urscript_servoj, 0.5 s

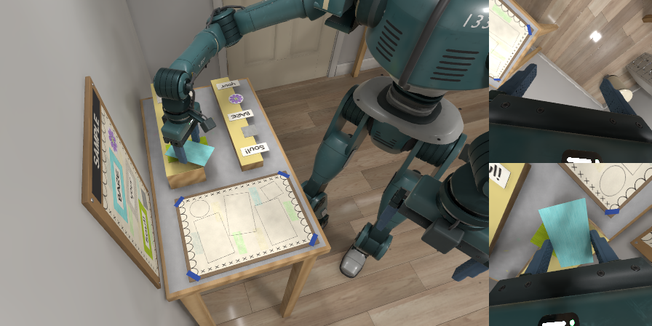R joints 46 55 -44 93 -113 98 -85, 472 -355 110, 0 1 -100, 93 37 0, 65. L joints 104 45 -95 106 -79 92 -119, 440 180 268, 0 0 -100, 0 100 0, 110. Torso joints 429. Base. Camera 752 110 728, -44 -42 -80, -67 74 -2
servoj([0.8030, 0.9532, -0.7656, 1.6216, -1.9742, 1.7148, -1.4801]) # right
rq_move(105) # right
servoj([1.8153, 0.7780, -1.6496, 1.8472, -1.3791, 1.6136, -2.0735]) # left
rq_move(0) # left
set_torso([0.429])
set_base([0.000, 0.000, 0.0000])

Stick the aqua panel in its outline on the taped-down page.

servoj([0.9381, 0.5684, -0.8517, 1.3734, -2.1546, 1.7537, -0.9075]) # right
rq_move(125) # right
